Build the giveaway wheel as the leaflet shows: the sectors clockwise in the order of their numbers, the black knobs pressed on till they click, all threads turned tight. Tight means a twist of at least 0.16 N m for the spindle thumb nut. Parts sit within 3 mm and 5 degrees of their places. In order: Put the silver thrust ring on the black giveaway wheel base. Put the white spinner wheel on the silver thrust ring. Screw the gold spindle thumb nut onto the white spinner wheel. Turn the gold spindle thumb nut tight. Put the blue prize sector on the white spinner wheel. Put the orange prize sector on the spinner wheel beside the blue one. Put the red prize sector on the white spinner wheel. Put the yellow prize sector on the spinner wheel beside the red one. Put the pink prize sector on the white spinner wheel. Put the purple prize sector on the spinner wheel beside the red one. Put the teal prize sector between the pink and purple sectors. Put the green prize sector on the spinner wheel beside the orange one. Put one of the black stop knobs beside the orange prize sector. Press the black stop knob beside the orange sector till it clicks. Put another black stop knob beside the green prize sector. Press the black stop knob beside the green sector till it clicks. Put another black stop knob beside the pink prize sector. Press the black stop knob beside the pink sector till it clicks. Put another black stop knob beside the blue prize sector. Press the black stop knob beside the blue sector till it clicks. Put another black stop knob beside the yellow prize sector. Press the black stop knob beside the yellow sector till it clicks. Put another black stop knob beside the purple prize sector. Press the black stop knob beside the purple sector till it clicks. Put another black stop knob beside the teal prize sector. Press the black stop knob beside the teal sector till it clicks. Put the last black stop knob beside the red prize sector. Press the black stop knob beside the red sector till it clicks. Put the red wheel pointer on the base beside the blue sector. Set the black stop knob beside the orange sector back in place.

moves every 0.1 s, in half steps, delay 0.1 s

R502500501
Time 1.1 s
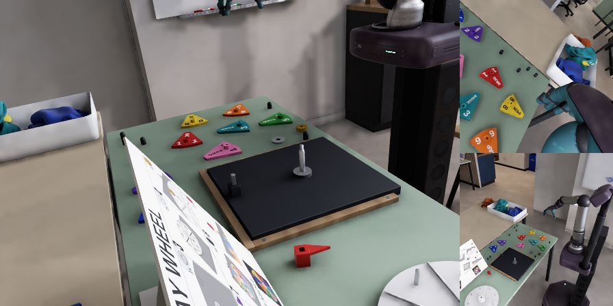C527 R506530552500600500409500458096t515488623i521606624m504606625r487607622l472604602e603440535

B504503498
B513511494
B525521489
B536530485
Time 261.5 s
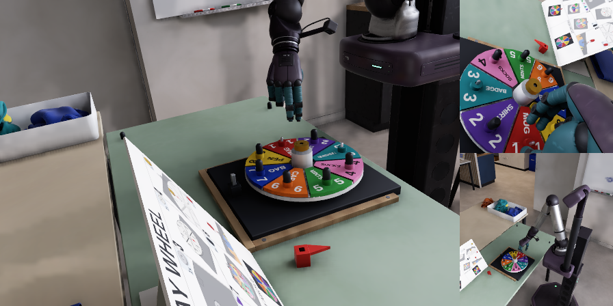C527 R524580460500600500475500403026t515526625i524567625m507568625r490540566l479539559e559447498

R427516627500552500500
R439516634500552500500
R448516639502552501500
R461514645502552501500
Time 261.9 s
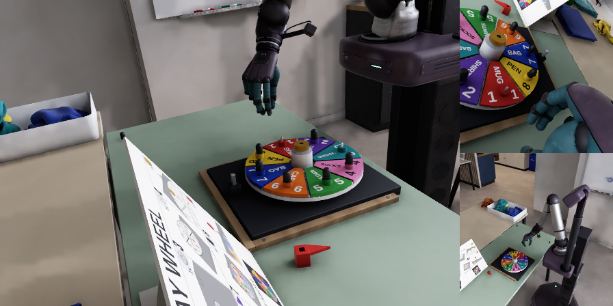C527 R512583481500600499449500414026t515526625i524567625m507568625r490540566l479539559e555449505

R471514648502554501500
R482514651500552500500
R490516651500552500500
R502516652500552500500
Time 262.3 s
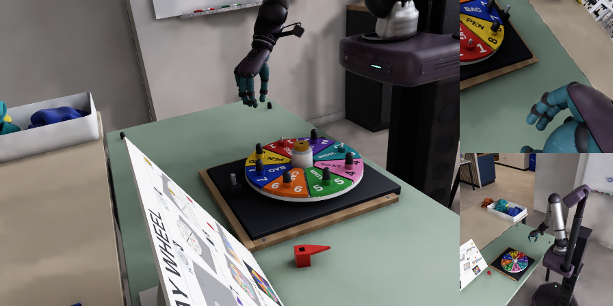C527 R508585505500600499426500433026t515526625i524567625m507568625r490540566l479539559e553451512

R513516651502552501500
R528514649502552501500
R540516646502552501500
R551520641500552500500
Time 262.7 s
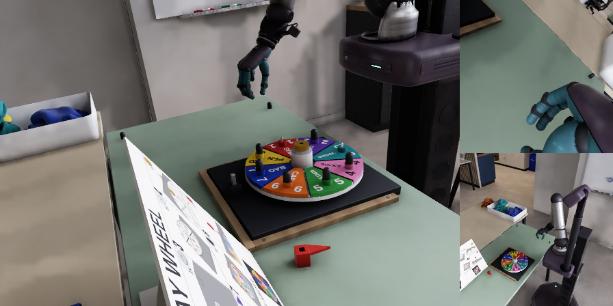C527 R511588529500600499410500457026t515526625i524567625m507568625r490540566l479539559e552453520

R555530634502550501500
R549546607500540500500
R536558579502528501500
R521548543502516501500
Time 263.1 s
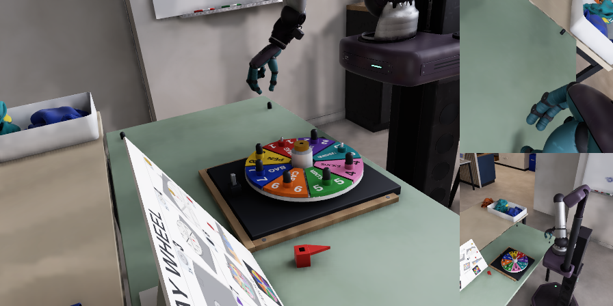C527 R518594548500600499402500480026t515526625i524567625m507568625r490540566l479539559e548459531

R510530522
hold
hold
hold
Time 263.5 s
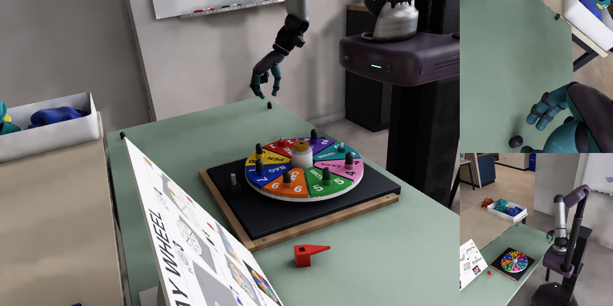C527 R519598551500600500401500484026t515526625i524567625m507568625r490540566l479539559e546462534

hold
hold
hold
R501500496
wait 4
